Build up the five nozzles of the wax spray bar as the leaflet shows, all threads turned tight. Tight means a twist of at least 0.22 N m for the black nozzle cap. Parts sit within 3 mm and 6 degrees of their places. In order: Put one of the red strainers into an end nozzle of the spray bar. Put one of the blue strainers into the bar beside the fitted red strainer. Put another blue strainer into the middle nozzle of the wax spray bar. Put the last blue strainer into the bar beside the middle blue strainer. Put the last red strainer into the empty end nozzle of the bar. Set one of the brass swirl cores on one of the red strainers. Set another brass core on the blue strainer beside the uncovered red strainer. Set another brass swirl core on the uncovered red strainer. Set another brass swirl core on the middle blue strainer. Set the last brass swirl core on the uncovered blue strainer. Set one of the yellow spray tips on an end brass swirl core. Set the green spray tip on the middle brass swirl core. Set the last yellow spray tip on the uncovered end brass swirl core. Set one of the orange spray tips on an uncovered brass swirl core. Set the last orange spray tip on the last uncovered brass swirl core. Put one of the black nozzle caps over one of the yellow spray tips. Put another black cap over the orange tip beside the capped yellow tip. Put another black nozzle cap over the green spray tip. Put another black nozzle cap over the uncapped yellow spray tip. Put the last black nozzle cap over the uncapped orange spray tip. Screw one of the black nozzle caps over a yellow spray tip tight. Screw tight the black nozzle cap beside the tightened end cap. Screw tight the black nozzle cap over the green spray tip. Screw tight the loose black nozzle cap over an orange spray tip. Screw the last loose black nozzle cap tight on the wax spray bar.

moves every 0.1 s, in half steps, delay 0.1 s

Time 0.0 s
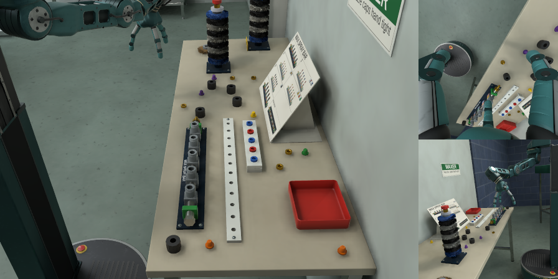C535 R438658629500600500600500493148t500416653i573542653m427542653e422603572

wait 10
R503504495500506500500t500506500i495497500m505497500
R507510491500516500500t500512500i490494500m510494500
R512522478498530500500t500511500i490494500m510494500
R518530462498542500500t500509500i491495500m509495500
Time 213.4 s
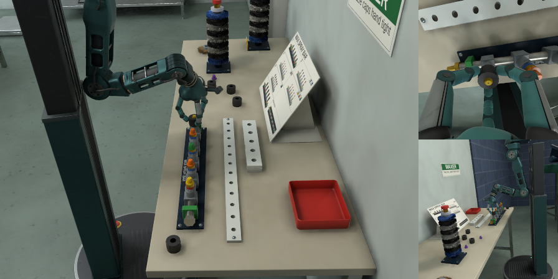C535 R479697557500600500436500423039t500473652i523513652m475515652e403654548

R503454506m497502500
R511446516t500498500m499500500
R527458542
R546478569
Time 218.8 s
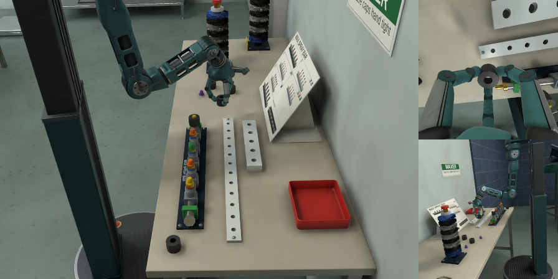C535 R503694585501600501434501425033t500475652i521512652m478513652e432656549

R441460382
R442460384
R444464384
R444468386
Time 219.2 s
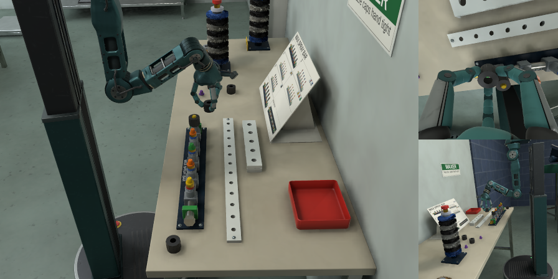C535 R491686561501600501434501425033t500475652i521512652m478513652e419656546

R450476395
R457490412
R469514436
R484538464498502502500
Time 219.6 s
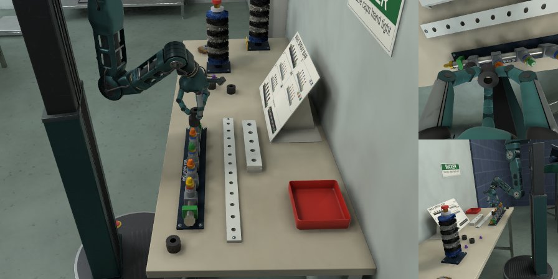C535 R480681540501600501434501425033t500475652i521512652m478513652e415656550

R493548485
R499540496498500500500
R500524500
hold
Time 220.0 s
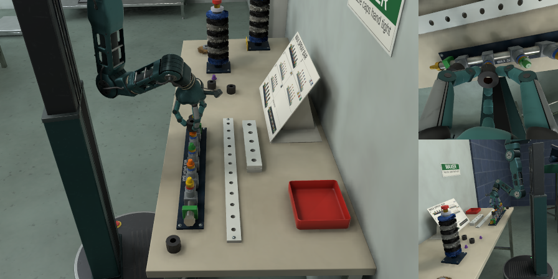C535 R478688535500600500434500425033t500475652i521512652m478513652e413655553

hold
hold
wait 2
R502502498
R502506498
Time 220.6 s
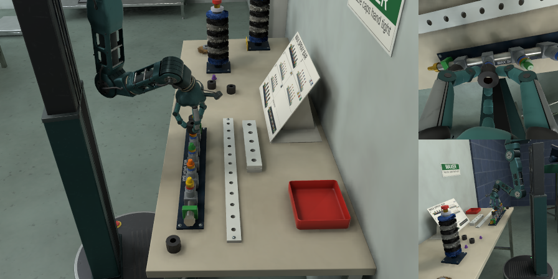C535 R478690536500600500434500425033t500475652i521512652m478513652e412655553

R504510497
R502512500
R500512500
R500512500
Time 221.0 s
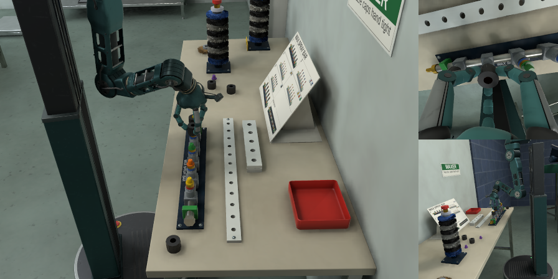C535 R478692535500600500434500425033t500475652i521512652m478513652e412655553

R500512500
R500512500
R500512500
R500512500
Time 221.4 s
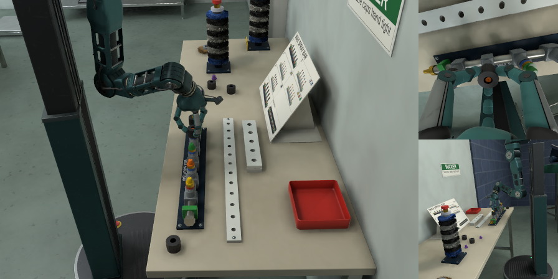C535 R478694535500600500434500425033t500475652i521512652m478513652e411655553

R500512500
R500510500
R500506500
hold
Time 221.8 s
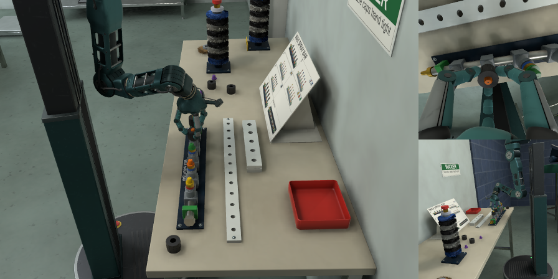C535 R478697535500600500434500425033t500475652i521512651m478513652e411655554

Ri490493495m513491494
Ri490493495m513491494
R502502500500502500500m512491494
R502502500500514500500i490493496m512491494
R502500498500528500500i490493496m512491494
R502500498500530500500i490493496m512491494
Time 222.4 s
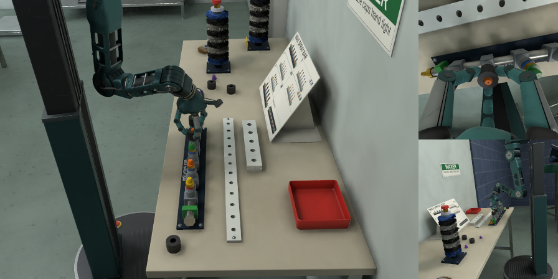C535 R478697535500600500431500427033t500475652i521512651m478513652e410655554

R502502498500526500500i490493496m512491494
R502502498500528500500i490493496m512491494
R502500498500534500500i490493496m512491494
R502500498500526500500i490493496m512491494
